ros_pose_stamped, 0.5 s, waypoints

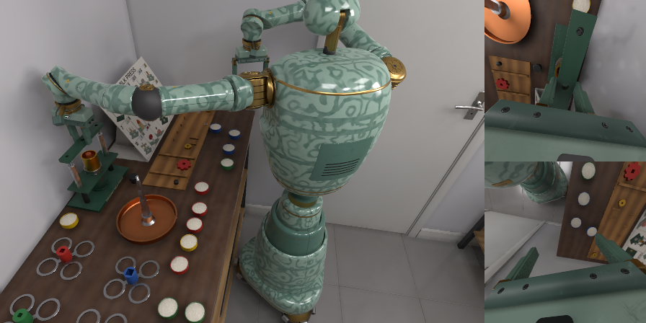R 313 161 314, 0 -1 -100, 0 100 -1, 110. L 160 783 231, 0 0 -100, 46 89 0, 32. Base. Camera -765 526 892, 71 -23 -67, -28 -96 4
right_pose: {position: {x: 0.3132, y: 0.1612, z: 0.3135}, orientation: {x: -0.001, y: -1.000, z: 0.004, w: 0.002}}
right_gripper: {position: 0.1100}
left_pose: {position: {x: 0.1600, y: 0.7826, z: 0.2312}, orientation: {x: -0.235, y: -0.972, z: 0.002, w: 0.002}}
left_gripper: {position: 0.0319}
base: {forward: 0.0000, left: 0.0000, turn_left: 0.000}

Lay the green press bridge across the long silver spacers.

right_pose: {position: {x: 0.3131, y: 0.1605, z: 0.3137}, orientation: {x: -0.001, y: -1.000, z: 0.004, w: 0.002}}
left_pose: {position: {x: 0.1598, y: 0.7818, z: 0.2247}, orientation: {x: -0.235, y: -0.972, z: 0.001, w: 0.002}}
left_gripper: {position: 0.0217}
base: {forward: 0.0001, left: -0.0001, turn_left: 0.000}
